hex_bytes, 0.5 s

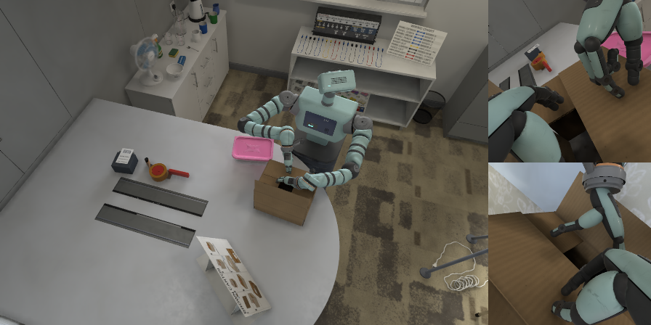R 227 1463 964, 19 98 -11, -20 -7 -98, 2, tips 13 30 104, 13 54 106, 5 36 62. L 213 1467 878, 8 97 24, 94 0 -34, 81, tips 13 22 97, 18 -101 97, 4 -101 99. Base. Camera 2758, -1 82 57, 100 2 0

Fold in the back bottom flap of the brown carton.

7FB8037FB80E7FF803F787FE7E38078167A27F680080080088086E47284883A5D30008008008008008008008047F1801800800800
